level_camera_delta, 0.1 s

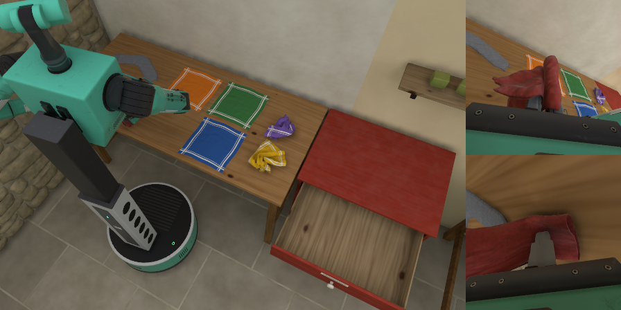R -679 1565 1215, -47 82 33, 66 58 -48, 0. L -732 1316 1278, 74 23 63, 66 -43 -62, 7. Base. Camera 2385, -3 85 52, 100 4 0

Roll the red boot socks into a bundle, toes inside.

R501503499500500499501 L499495500500500500501 B500500500
